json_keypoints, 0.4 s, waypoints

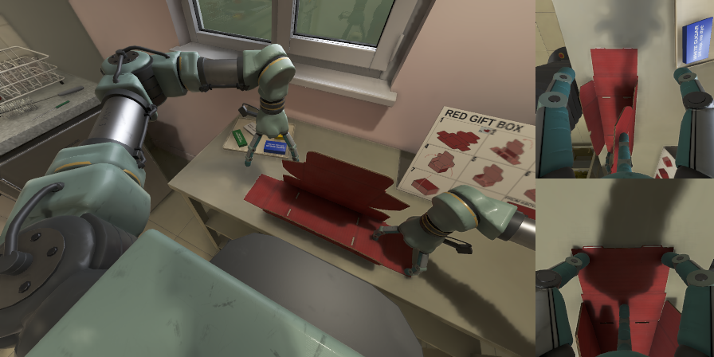R 443 -223 17, 0 0 -100, -86 52 1, 112, tips 0 -63 147, 56 33 147, -55 31 147. L 478 225 182, 0 0 -100, 87 49 0, 142, tips 0 82 147, 71 -41 147, -71 -43 146. Base. Head 27 52. Camera 90 37 596, 55 29 -79, 46 -89 0
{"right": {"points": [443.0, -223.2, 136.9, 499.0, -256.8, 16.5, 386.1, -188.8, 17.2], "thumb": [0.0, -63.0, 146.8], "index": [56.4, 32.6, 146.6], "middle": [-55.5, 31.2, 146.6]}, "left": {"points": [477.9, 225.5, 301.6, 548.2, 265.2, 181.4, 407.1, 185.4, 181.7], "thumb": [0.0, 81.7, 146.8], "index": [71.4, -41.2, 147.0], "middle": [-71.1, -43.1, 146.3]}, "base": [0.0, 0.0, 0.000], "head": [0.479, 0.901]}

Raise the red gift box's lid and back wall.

{"right": {"points": [440.9, -224.4, 137.9, 487.9, -252.2, 18.0, 394.3, -196.2, 17.9], "thumb": [0.0, -59.3, 147.4], "index": [49.3, 29.1, 147.4], "middle": [-49.3, 28.3, 147.8]}, "left": {"points": [594.2, 277.3, 260.1, 665.3, 317.3, 140.4, 524.1, 237.6, 139.8], "thumb": [0.0, 81.5, 146.8], "index": [71.3, -41.2, 147.0], "middle": [-71.1, -41.1, 146.3]}, "base": [0.2, 0.0, 0.000]}
